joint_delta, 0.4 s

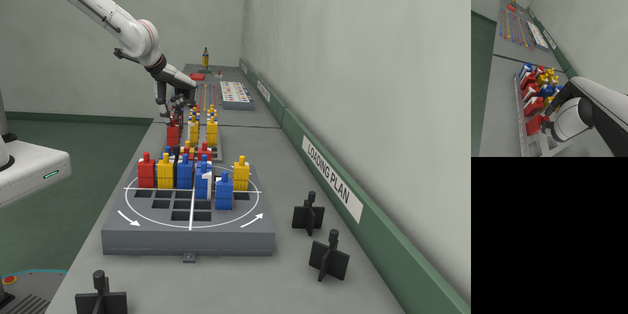R joints -44 3 123 43 31 -78, 369 440 141, 0 7 -100, 27 96 7, 5, tips 21 46 177, 22 83 179, 9 62 106, -14 58 94, -31 55 84. Torso joints 461. Camera 907 -492 443, -29 88 -37, 94 34 7

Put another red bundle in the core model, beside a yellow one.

R500502504511495491495t501508498i502489497m500500497r500500499l501500500
